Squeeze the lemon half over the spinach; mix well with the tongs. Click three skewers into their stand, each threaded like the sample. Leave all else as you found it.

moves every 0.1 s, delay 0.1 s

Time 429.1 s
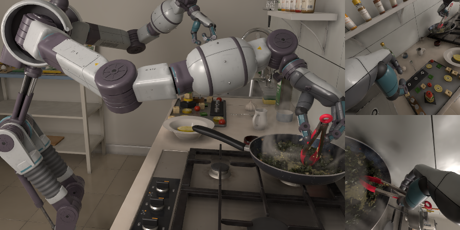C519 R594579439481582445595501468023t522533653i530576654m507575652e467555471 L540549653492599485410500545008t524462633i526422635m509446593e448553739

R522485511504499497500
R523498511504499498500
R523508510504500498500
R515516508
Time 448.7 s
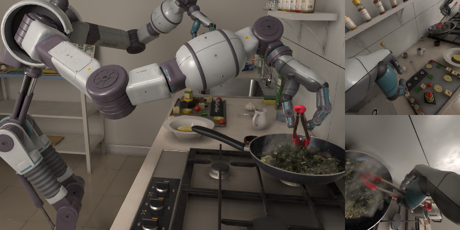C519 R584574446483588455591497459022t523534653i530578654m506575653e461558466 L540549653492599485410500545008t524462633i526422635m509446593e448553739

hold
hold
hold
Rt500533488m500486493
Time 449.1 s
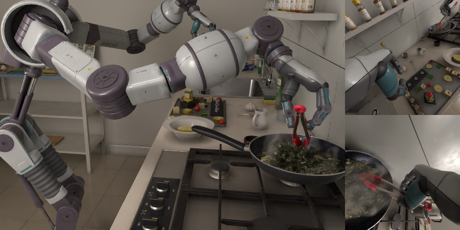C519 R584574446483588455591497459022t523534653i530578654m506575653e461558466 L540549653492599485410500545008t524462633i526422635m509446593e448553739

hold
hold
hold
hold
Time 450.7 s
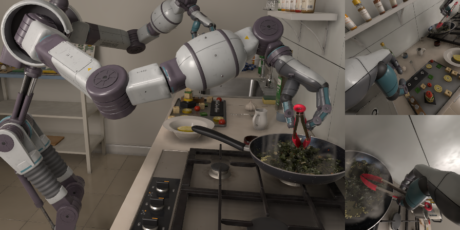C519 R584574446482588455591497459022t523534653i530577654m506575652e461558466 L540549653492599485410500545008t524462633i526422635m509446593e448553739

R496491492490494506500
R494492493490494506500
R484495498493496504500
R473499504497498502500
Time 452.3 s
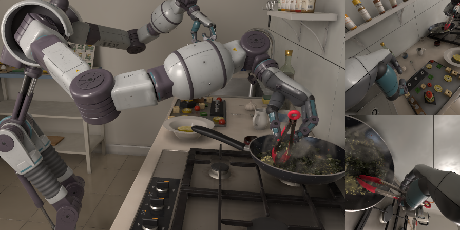C519 R576579439478575438595502468023t520533653i530576653m506575653e454559460 L540549653492599485410500545008t524462633i526422635m509446593e448553739

R536486481497499499500
R530476484
R527476486498500499500
R526484487498499499500
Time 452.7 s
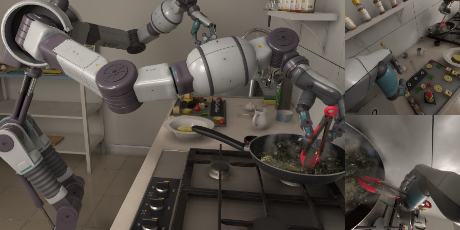C519 R593573430477574436595502468022t520533653i530576653m506575652e471552474 L540549653492599485410500545008t524462633i526422635m509446593e448553739

R526496487497499499500
R523506488t504534488i499481493
R512516495
R499521504500499499500e493510494
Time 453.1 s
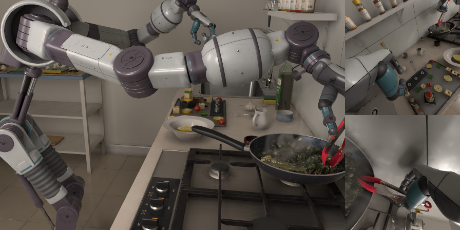C519 R602571425477572435595501468022t521533653i530576653m506575652e478547483 L540549653492599485410500545008t524462633i526422635m509446593e448553739

R486518516503499498500e480520480
R477510527505500497500e474522473
R472507533506500498500
R472506536507500499500
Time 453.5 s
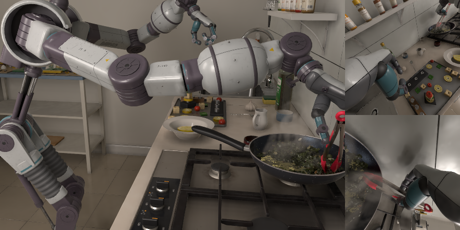C519 R596579433480576438595499468022t524533653i528577654m506573652e469556473 L540549653492599485411500545008t524462633i526422635m509446593e448553739

R474506536507500499500t498535488
R475505535507500500500
R478494530506500500500
R481482525505501500500t495534488m501489494
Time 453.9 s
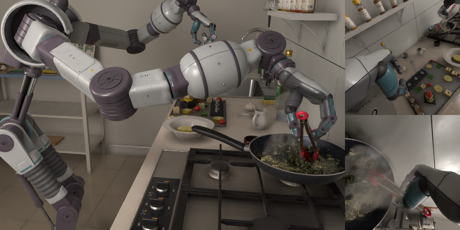C519 R586580448483581444595499469021t526533653i528577654m506572651e460561467 L540549653492598485410500545008t524462633i526422635m509446593e448553739

R482482523505501500500
R483490522505500500500
R485502521505500500500
R488510519504501500500e492504495
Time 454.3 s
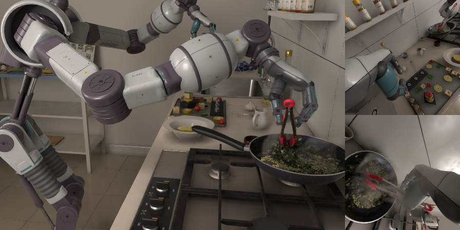C519 R578575458484585449595499469022t523533653i529577654m507574652e456562464 L540549653492598485410500545008t524462633i526422635m509446593e448553739

R494516508
R498518496500500501500
R501512480496500502500
R502502468493500503500
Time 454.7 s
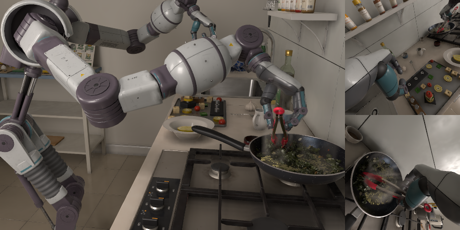C519 R576582460484585451595500468022t523533653i529577654m507574652e454563462 L540549653492599485410500545008t524462633i526422635m509446593e448553739

R503496462492500503500
R503494461491500503500t498528492i500484495m500489495
R503494462491500503500t499527492i500485495
R503492464491500503500t500531490i500483494m500488494
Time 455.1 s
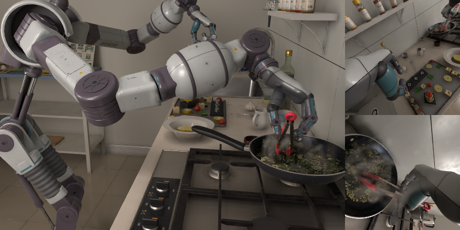C519 R577580443480578441595500468023t520532653i529576654m507575652e454560461 L540549653492599485410500545008t524462633i526422635m509446593e448553739

R502482469492500502500t502535488i500482493m500487493
R502473474493500502500
R502474477493500502500t503535488
R502484478494500501500
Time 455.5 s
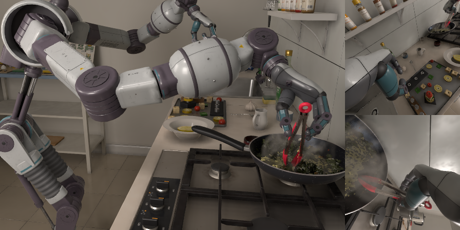C519 R578571430477571433595501468022t520532653i529576653m506575652e456556461 L540549653492599485410500545008t524462633i526422635m509446593e448553739

R501496479494499501500e498494496
R501506481495499502500e496496496
R502515490
R505519502501500499500
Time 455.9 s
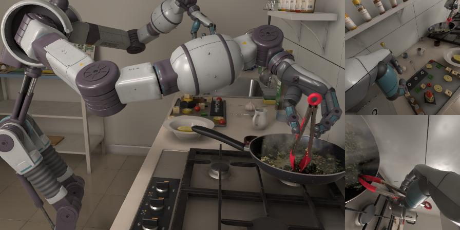C519 R579570422476565428595501468022t520532653i529576654m506574652e456554460 L540549653492599485410500545008t524462633i526422635m509446593e448553739

R511517516504500498500
R515512523506500497500
R512507519505500498500
hold
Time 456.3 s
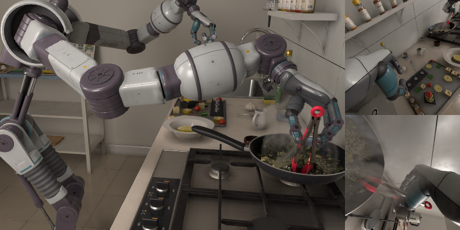C519 R583577428477570432595500468023t520532653i529576653m506575652e459557465 L540549653492599485410500545008t524462633i526422635m509446593e448553739

hold
Rt505535488m501486494
hold
R501501501
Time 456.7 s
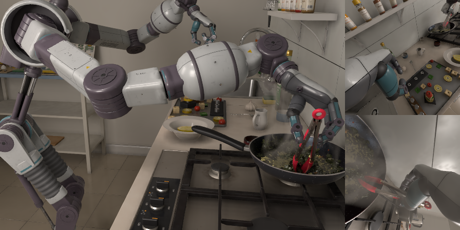C519 R583577429477571433595500468023t520532653i529576653m507575652e459557465 L540549653492599485410500545008t524462633i526422635m509446593e448553739

R507502510503500499500
R516505522506500498500
R521506530508500497500
R522506531509500497500
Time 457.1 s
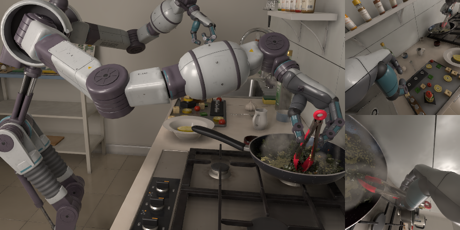C519 R588579435479575437595500468023t520532653i529576653m507575652e464558469 L540548653492599485410500545008t524462633i526422635m509446593e448553739

R519497527508500497500
R515485523506500497500
R513481519505500497500
R513488519506500498500
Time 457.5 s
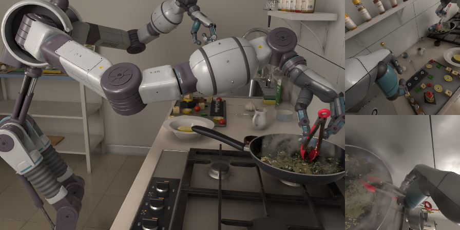C519 R596576446482582446595500468022t521532653i529576653m507574652e471556476 L540549653492599485410500545008t524462633i526422635m509446593e448553739

R513500519506500498500
R514509518505500498500
R508517511t505535488
R498519502
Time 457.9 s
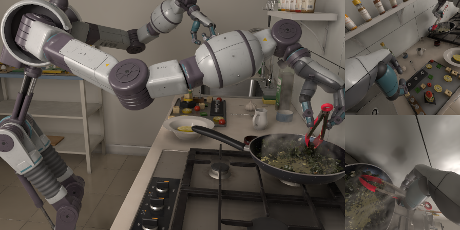C519 R601578454484587453595500468022t521532653i529576653m507574652e475557481 L540549653492599485410500545008t524462633i526422635m509446593e448553739

R482514493497499500500e483510481
R469505487495500501500e473508471
R461499484494500503500
R459496483493500503500
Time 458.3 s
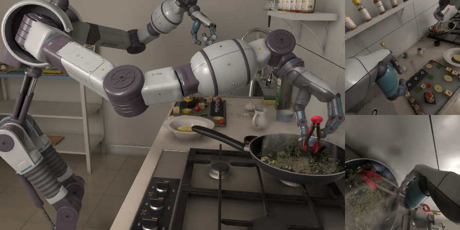C519 R592582451483584448595499468022t525532653i529577654m507573652e465561471 L540549653492598485410500545008t524462633i526422635m509446593e448553739

R459496484493500503500t500535488m499489494
R461495485493501503500
R465487486494501503500
R470476488495501503500
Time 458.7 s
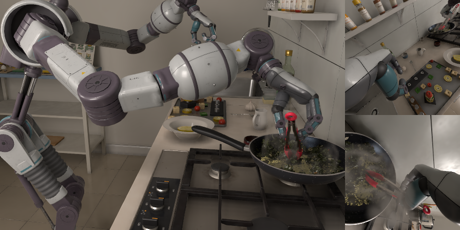C519 R576579444481578440595499468022t525533653i528577654m506573652e451561459 L540549653492598484410500545008t524462633i526422635m509446593e448553739

R473473489496500503500
R474481490496500503500e484486484
R479491483494501503500e485488486
R487498474493501503500
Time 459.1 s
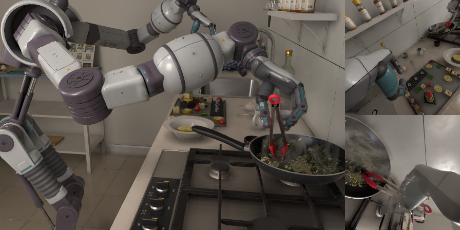C519 R566571440479574436595499469022t524532653i528577654m506573651e445557454 L540549653492598485410500545008t524462633i526422635m509446593e448553739

R495507478495500503500t499535488
R502515490
R512518503501500500500
R523516510504500498500
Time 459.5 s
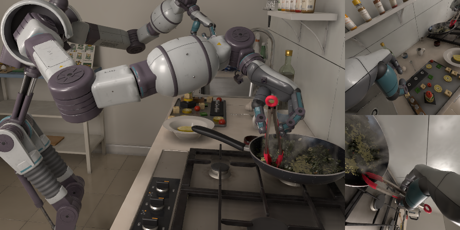C519 R563574432477568431595501468022t523533653i528577654m506573651e443556452 L540549653492599485410500545008t524462633i526422635m509446593e448553739

R530510513505500498500
R533506514506500498500
R526493511505500498500
R513478507
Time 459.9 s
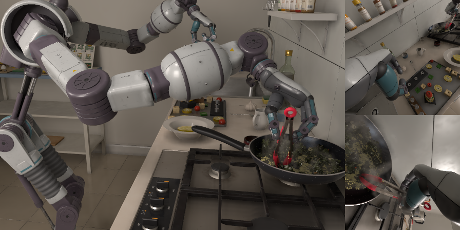C519 R574578437478573436595501468022t521533653i528576654m506575652e451559459 L540549653492599485410500545008t524462633i526422635m509446593e448553739

R495475505
R480485505e485494486
R471495504499500500500e476496480
R469497504499500500500
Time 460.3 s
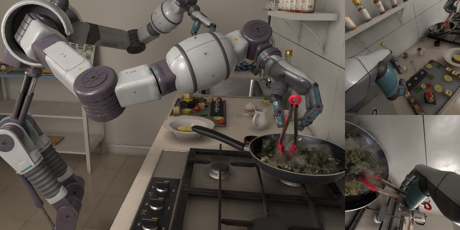C519 R572570440479575437595500468022t521533653i528577654m506574652e450557457 L540549653492598485410500545008t524462633i526422635m509446593e448553739

R468502510
R466507517501500500500
R476514515
R492518506502501500500
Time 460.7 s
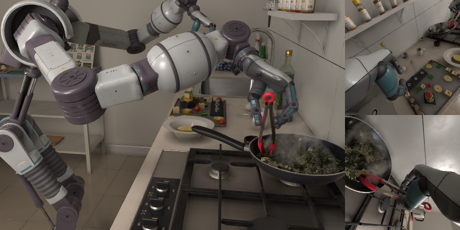C519 R559572445480575436595499469022t521533653i528577654m506574652e439556450 L540549653492598485410500545008t524462633i526422635m509446593e448553739

R513519499
R529515495502501501500
R538509494
R540502493502500499500
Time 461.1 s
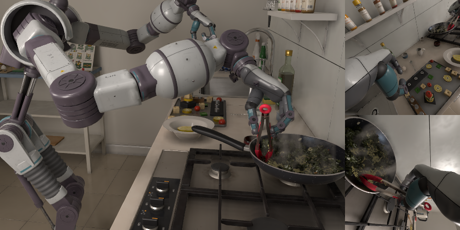C519 R565579444478576439595501468022t521533653i528577654m506575652e447560456 L540549653492599485410500545008t524462633i526422635m509446593e448553739

R531490496e524496517
R517476499
R493475510501499498500
R470487525503499498500
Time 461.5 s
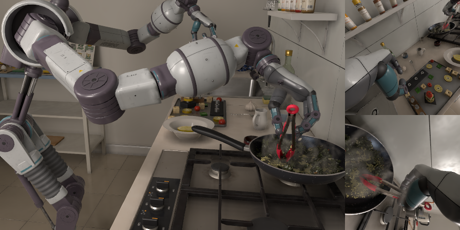C519 R576573443479577440595501467022t521533653i528577654m506575652e454558460 L540549653492599485410500545008t524462633i526422635m509446593e448553739

R465501533505499498500
R475509534506500498500t503534489m501486494
R489517523505501499500
R500522509
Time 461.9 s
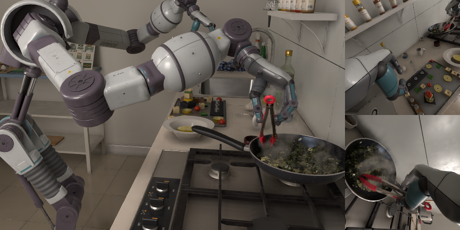C519 R564574456483582445595499469022t521533653i528577654m506574652e446561456 L539548653492599485410500545008t524462633i526422635m509446593e448553739

R511518493500500501500
R521511483498500502500
R527503477497500501500
R530499476497500501500
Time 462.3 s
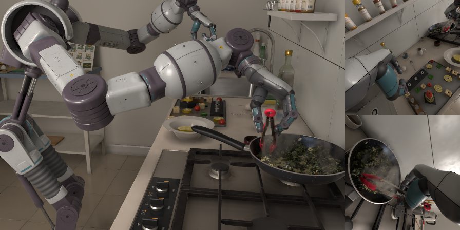C519 R570581452481581445595501468022t521533653i529576654m506574652e451563459 L540548653492599485410500545008t524462633i526422635m509446593e448553739

R524488481497500500500e517491510
R514474489
R504475496
R500487499m501487494
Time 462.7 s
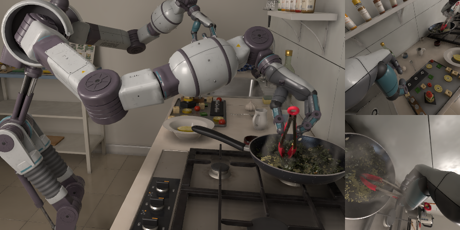C519 R579574446480579443595501468022t522533653i529577654m506574652e457559463 L540549653492599485410500545008t524462633i526422635m509446593e448553739

Rt502532489i500482493m501488494
Rt503534488i500481493m501487494
hold
hold
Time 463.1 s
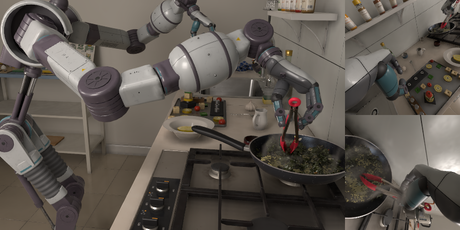C519 R578573445481579442595500468022t522533653i528577654m507574652e457559463 L540549653492599485410500545008t524462633i526422635m509446593e448553739

Rm500488495
hold
hold
hold
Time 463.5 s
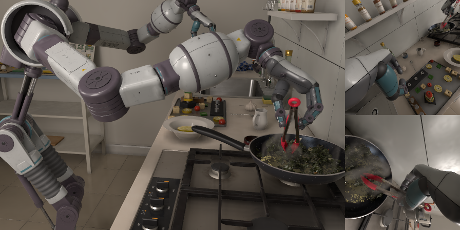C519 R578573445481579442595500468022t522533653i528577654m507574652e457559463 L540549653492599485410500545008t524462633i526422635m509446593e448553739

hold
hold
hold
hold
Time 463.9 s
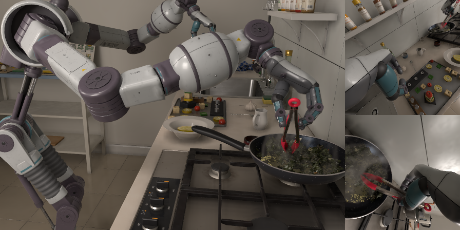C519 R578573445481579442595500468022t522533653i528577654m507574652e457559463 L540549653492599485410500545008t524462633i526422635m509446593e448553739

hold
hold
hold
hold
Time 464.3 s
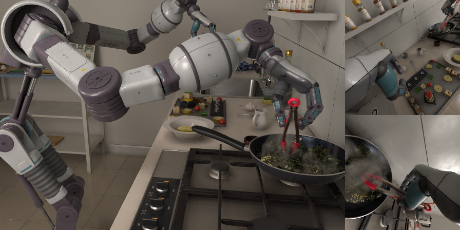C519 R578573445481579442595500468022t522533653i528577654m507574652e457559463 L540549653492599485410500545008t524462633i526422635m509446593e448553739

hold
hold
hold
hold
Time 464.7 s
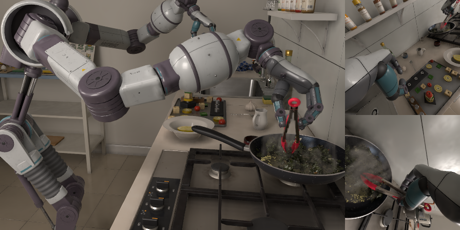C519 R578573445481579442595500468022t522533653i528577654m507574652e457559463 L540549653492599485410500545008t524462633i526422635m509446593e448553739

R520497498501500500500
R541496495502500499500
R551501495502500499500
R547510495502500499500t501534489
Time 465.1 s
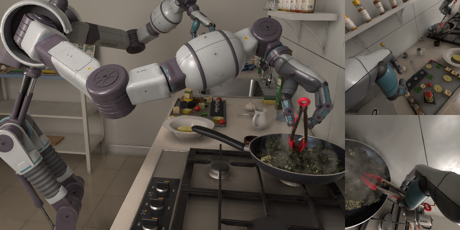C519 R589572444481581444595500468022t522533653i528577654m507574652e468556473 L540548653493599485410500545008t524462633i526422635m509446593e448553739

R529519496
R506524497499499499500
R484518498498499499500
R470506500498499500500e472512472
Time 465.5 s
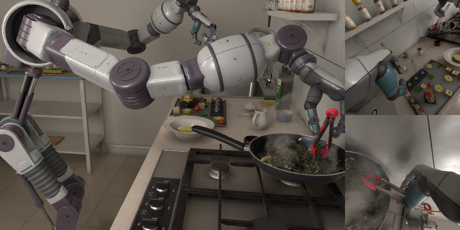C519 R599579443480581445595501468022t522533653i528577654m507574652e473556479 L540549653492598485410500545008t524462633i526422635m509446593e448553739

R465498502498500500500e469507470
R464499504498500501500e470505472
R465499504498500501500
R465500504498500502500
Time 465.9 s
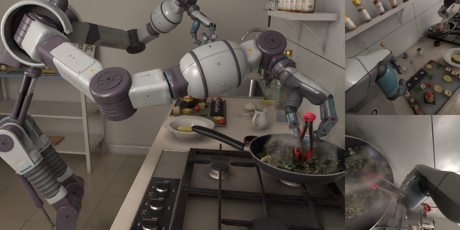C519 R584580444481579442595499469022t522533653i528577654m507574652e457561464 L540548653492599485410500545008t524462633i526422635m509446593e448553739

R465499503
R467497503499501502500
R478485500
R493473497499501502500
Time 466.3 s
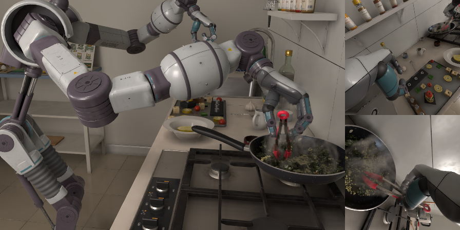C519 R571579445481578440595499469022t522533653i528577654m507574652e449561457 L540549653492598484410500545008t524462633i526422635m509446593e448553739

R515474491
R534484485499500501500t499528491i501485495m500490495
R547494481t499527492
R551499481499500500500t500531490i501483494m500489495
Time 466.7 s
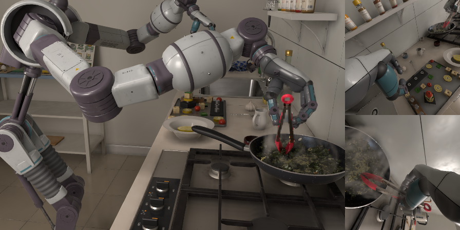C519 R578570440479577439595500468022t522533653i528577654m507574652e459557464 L540549653492599485410500545008t524462633i526422635m509446593e448553739

R550504484t501534488i500480492m500487494
R544509489
R526519494e517496519
R506526499i501481493e498507500
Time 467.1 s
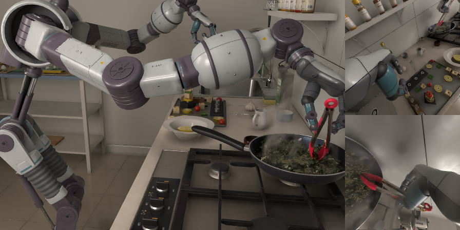C519 R596572434478577440594502467022t522533653i528577654m506574652e472553476 L540549653492599485410500545008t524462633i526422635m509446593e448553739

R485519501
R471507503499499499500
R464499504499500500500
R464499505499500501500
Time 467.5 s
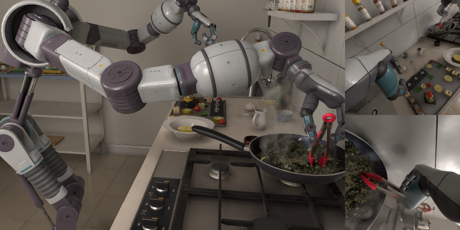C519 R590579435480576438595500468022t522533653i528577654m506574652e463558469 L540549653492599485411500545008t524462633i526422635m509446593e448553739

R465500506499500501500
R466500506499500501500
R466500506499501502500
R469497505499501502500
